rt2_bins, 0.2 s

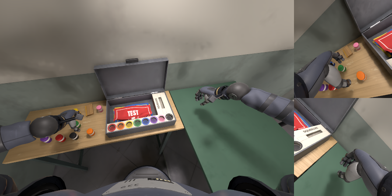R 512 -318 148, 0 0 -100, 93 36 0, 20, tips 15 29 124, 21 65 125, 4 64 125, -13 65 121, -28 66 109. L 381 374 124, 0 0 -100, -94 -34 0, 67, tips 15 -8 124, 24 -91 126, 6 -89 125, -10 -40 66, -21 -39 60. Base. Head 0 52. Camera 125 0 675, 62 0 -79, 0 -100 0

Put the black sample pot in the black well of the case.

0 128 128 128 128 128 128 200 128 128 128 128 128 128 128 128 128 128 128 128 128 128 128 123 137 125 130 128 130 101 128 125 128 128 125 128 128 125 128 128 128 128 128 128 128 128 128 128 128 128
